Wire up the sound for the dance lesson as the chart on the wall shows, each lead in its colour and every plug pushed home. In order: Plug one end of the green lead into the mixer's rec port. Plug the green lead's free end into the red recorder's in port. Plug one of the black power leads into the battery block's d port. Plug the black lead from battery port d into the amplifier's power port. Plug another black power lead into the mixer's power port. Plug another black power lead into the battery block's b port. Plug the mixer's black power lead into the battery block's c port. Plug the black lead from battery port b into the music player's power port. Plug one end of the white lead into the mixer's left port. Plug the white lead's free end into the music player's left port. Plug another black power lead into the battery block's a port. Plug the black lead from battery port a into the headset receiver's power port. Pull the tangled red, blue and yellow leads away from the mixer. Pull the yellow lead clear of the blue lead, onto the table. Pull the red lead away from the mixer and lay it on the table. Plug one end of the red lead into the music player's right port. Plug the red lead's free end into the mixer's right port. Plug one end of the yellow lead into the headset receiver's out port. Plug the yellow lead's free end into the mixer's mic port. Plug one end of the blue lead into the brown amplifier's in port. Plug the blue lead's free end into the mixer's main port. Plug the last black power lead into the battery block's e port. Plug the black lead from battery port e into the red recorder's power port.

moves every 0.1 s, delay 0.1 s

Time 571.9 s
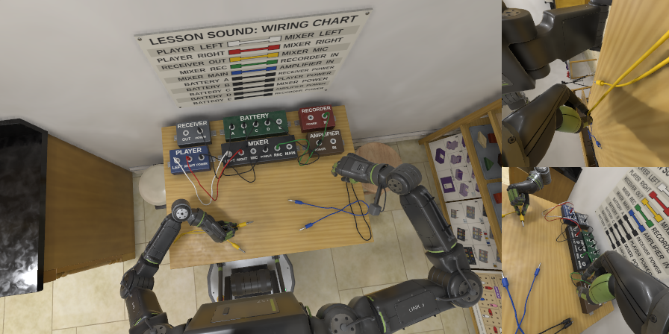C578 R573719289500600500415500553006t515532625i516561626m506543574r490540566l479539560e628684213 L482765250576559526466503594000t514460625i516445626m506456566r490458559l478459553e402746199

L479469514504480496500
L481475513504481496500
L484482511504484496500
L488488509503488497500
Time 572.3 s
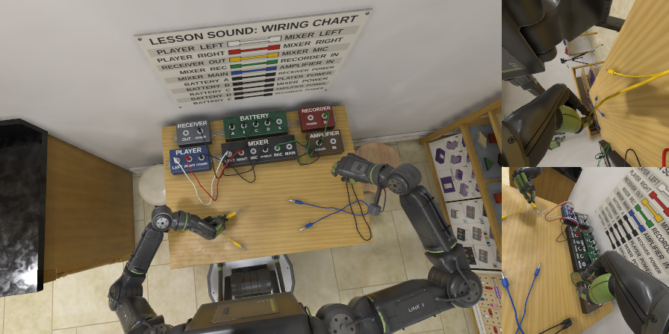C578 R573719289500600500415500553006t515532625i516561626m506543574r490540566l479539560e628684213 L473751257569553549441501581000t515461625i516447626m506456565r490458558l479459553e395743191

L493494505502494499500
hold
hold
hold
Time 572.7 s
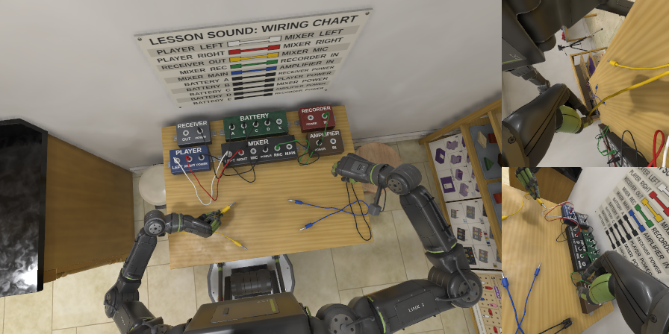C578 R573719289500600500415500553006t515532625i516561626m506543574r490540566l479539560e628684213 L470748260564550558433500574000t515461625i516447626m506456565r490458558l479459553e393743188

hold
hold
L500499498
hold
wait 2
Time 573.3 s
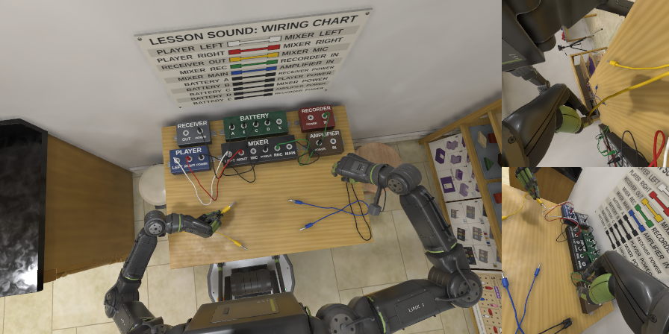C578 R573719289500600500415500553006t515532625i516561626m506543574r490540566l479539560e628684213 L470748260564550558433500574000t515461625i516447626m506456565r490458558l479459553e393743188

B503497497
B511488489
L500500500 B519479480
B521477478
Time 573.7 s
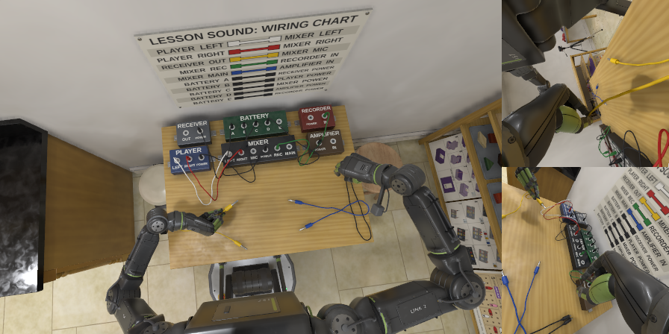C578 R577718289501600501416500554006t515532625i516561626m506543574r490540566l479539560e630684214 L474748263566549557435500576000t515461625i516447626m506456565r490458558l479459553e395743192

B516483484
hold
hold
hold
